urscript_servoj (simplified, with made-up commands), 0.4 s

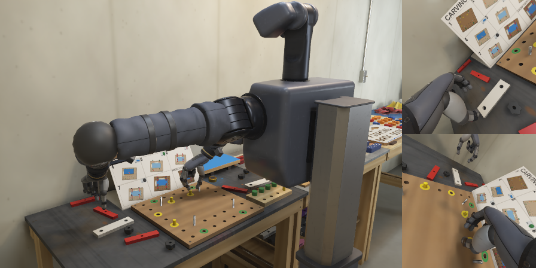R joints 60 22 -84 97 54 -50 14, 477 65 58, 0 2 -100, 45 89 2, 20, tips 15 29 124, 24 64 125, 6 65 125, -10 40 66, -22 39 59. L joints 58 89 -83 108 66 -31 24, 468 441 100, 0 0 -100, -99 13 0, 51, tips 15 -14 124, 24 -80 125, 6 -80 125, -10 -40 66, -22 -39 59. Torso joints 789. Base. Camera -596 761 628, 80 -55 -26, -56 -83 0
right: servoj([1.0424, 0.3887, -1.4706, 1.6930, 0.9362, -0.8713, 0.2491])
right: rq_move(201)
right: set_thumb([0.015, 0.029, 0.124])
right: set_index([0.024, 0.064, 0.125])
right: set_middle([0.006, 0.065, 0.125])
right: set_ring([-0.010, 0.040, 0.066])
right: set_little([-0.022, 0.039, 0.059])
left: servoj([1.0126, 1.5501, -1.4406, 1.8875, 1.1548, -0.5496, 0.4167])
left: rq_move(119)
left: set_thumb([0.015, -0.014, 0.124])
left: set_index([0.024, -0.080, 0.125])
left: set_middle([0.006, -0.080, 0.125])
left: set_ring([-0.010, -0.040, 0.066])
left: set_little([-0.022, -0.039, 0.059])
set_torso([0.789])
set_base([0.000, 0.000, 0.0000])

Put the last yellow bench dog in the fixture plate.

right: servoj([0.9639, 0.6824, -1.4444, 1.9704, 0.8516, -0.8782, 0.3360])
right: set_middle([0.007, 0.065, 0.125])
right: set_ring([-0.010, 0.041, 0.065])
left: servoj([1.0130, 1.5503, -1.4403, 1.8886, 1.1529, -0.5511, 0.4183])
left: set_thumb([0.015, -0.013, 0.124])
left: set_little([-0.022, -0.039, 0.060])
set_base([0.000, 0.000, 0.0001])
